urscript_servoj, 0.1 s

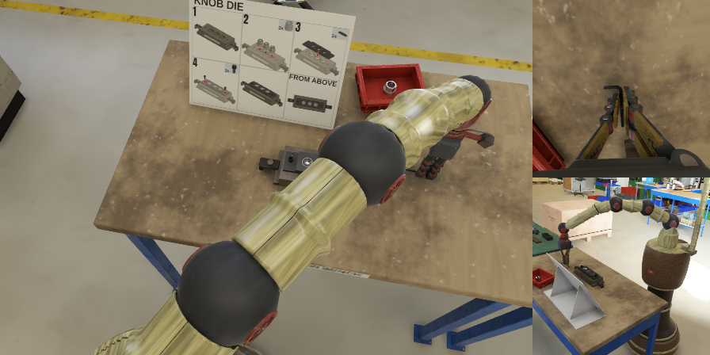R joints 39 63 13 46 -2 58 -118, 651 -508 38, -3 -2 -100, -99 17 3, 6. Torso joints 310. Base. Camera 89 -196 968, 47 8 -88, 13 -99 -2
servoj([0.6749, 1.1068, 0.2186, 0.8090, -0.0422, 1.0123, -2.0573])
rq_move(243)
set_torso([0.310])
set_base([0.000, 0.000, 0.0000])

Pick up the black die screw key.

servoj([0.6056, 1.0418, 0.2246, 0.8574, -0.2117, 1.0682, -2.0217])
rq_move(247)
set_base([0.000, 0.000, -0.0003])
